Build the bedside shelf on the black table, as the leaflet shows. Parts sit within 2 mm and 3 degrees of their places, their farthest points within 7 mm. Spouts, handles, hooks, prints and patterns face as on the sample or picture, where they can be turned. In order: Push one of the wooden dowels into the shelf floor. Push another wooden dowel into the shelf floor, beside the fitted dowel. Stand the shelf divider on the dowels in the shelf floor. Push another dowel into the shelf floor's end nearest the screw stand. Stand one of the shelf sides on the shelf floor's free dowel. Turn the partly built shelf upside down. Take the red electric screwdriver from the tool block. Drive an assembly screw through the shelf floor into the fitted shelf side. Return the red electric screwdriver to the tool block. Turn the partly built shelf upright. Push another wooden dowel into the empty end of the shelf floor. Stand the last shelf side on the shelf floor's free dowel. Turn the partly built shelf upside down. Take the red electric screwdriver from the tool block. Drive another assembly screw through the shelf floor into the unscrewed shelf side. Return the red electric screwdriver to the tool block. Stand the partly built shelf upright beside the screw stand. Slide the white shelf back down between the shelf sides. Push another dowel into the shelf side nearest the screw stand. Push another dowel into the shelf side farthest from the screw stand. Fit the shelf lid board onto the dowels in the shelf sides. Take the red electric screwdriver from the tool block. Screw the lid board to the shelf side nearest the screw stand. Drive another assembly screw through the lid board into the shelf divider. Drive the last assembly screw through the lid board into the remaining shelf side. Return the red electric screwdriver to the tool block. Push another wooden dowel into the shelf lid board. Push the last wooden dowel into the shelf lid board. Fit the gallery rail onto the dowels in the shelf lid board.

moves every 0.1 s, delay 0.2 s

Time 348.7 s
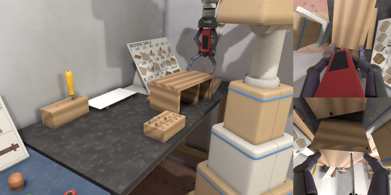C521 R568571536459576449578500438113t500436645i500565645e643489562 L572543533501600499416501555035t500527644i500475645e530445514

L500503497500499500500
L500500497500498501500
R504512498 L499496497500498501500
R504509498 L499491498500499500500
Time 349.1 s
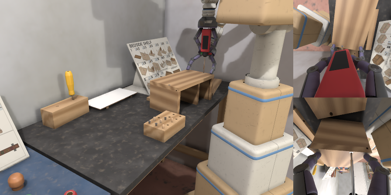C521 R568571536459575449578500438113t500436645i500565645e643490562 L572543533501600499414502551034t500527644i500475645e529445514

R503506498501499499500 L499485498500499500500
R503500499 L500481498
R504493500500500500500 L501481498
R504485502 L501483499
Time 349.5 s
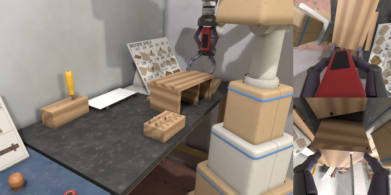C521 R568571536459576449579500438113t500437646i500566645e644489563 L572539532501600499412501548034t500527644i500476645e529442514

R504480503t500499500i500500501 L502486499
R505482503i500501500 L501491498
R504487502500500500500 L501495498
hold
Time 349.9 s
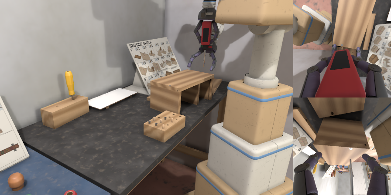C521 R569566538459576449578501438109t500437646i500562647e647486566 L572533532501600499412501548034t500527644i500476645e528438513

R501497499
L500498499
hold
hold
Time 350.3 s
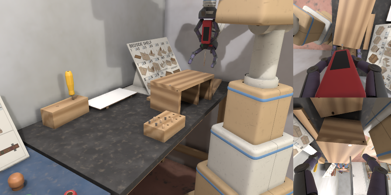C521 R570563539459576449578500438110t500437646i500563647e648486567 L572533532501600499412501548034t500527644i500476645e528438513

R501498499
L501499499500499500500
R501497499
R501497499 L501498499
L501498499
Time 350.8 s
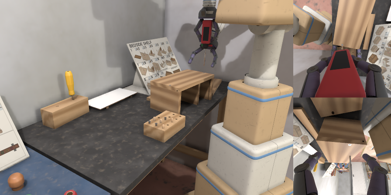C521 R570563539459576449578500438110t500437646i500563647e648485567 L572533532501600499412501547034t500527644i500476645e529438513

hold
R501499499
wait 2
R503498503502500498500
R507498509505500496500
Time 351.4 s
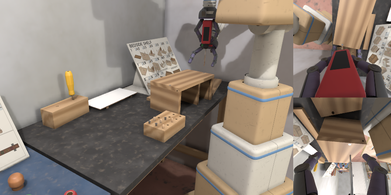C521 R570563539459576449578500438110t500437646i500563647e648485567 L572533533501600499412501547034t500527644i500476645e529438513

R513498518510500492500
R519498528515500488500
R524498536520500484500
R528498543523500481500
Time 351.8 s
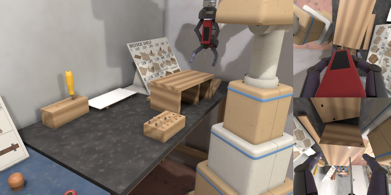C521 R574563545466584457578500438110t500437646i500563647e647480570 L572533533501600499412501547034t500527644i500476645e529439513

R527498542523500481500
R524498537521500483500
R519498529516500486500
R513498519511500490500
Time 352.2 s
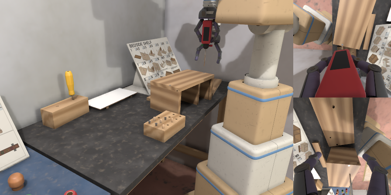C521 R585563563488598485578500438110t500437646i500563647e641470569 L572533533501600499412501547034t500527644i500476645e529439513

R507498509507500495500
R504499502503500498500
R502499499
hold
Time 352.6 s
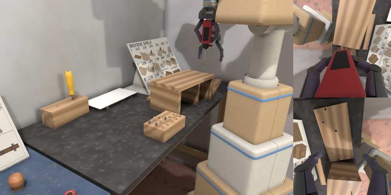C521 R590562571500600499578500437110t500437646i500563647e637468567 L572533532501600499412501547034t500527644i500476645e529439513

hold
B498502499
B494508495
B488516490
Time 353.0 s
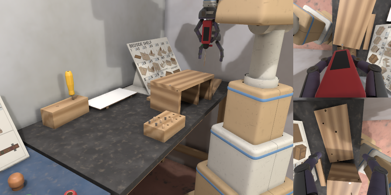C521 R590563571500600499578499438110t500437646i500563647e637468567 L572533532501600499412501547034t500527644i500476645e529439513

B481524486
B476531482
B472537478
B468542475
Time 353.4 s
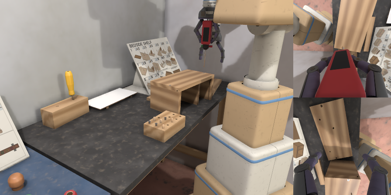C521 R588563561500600499576500435110t500437646i500563647e635468555 L569533523501600499414501551034t500527644i500476645e525438505

B465546473
B464548472
B463549471
B463548471
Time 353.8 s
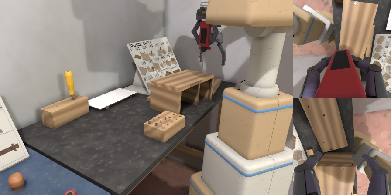C521 R585563542500600499570500429110t500437646i500563647e631468533 L563533506501600499418501557034t500527644i500476645e517438492

B465546473
B467544475
B470540477
B473536479
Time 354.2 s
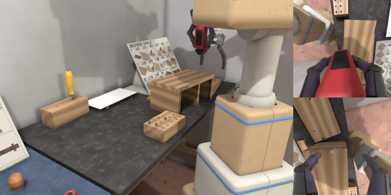C521 R579562523500600499564500424110t500437646i500563647e624468510 L554533488501600499423501564034t500527644i500476645e508439478

B478528483
B483522487
B490513492
hold
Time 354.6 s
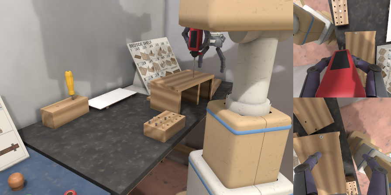C521 R574562510500600500560500420110t500437646i500563647e619468495 L547533477501600499426501568034t500527644i500476645e501439469

hold
hold
hold
hold
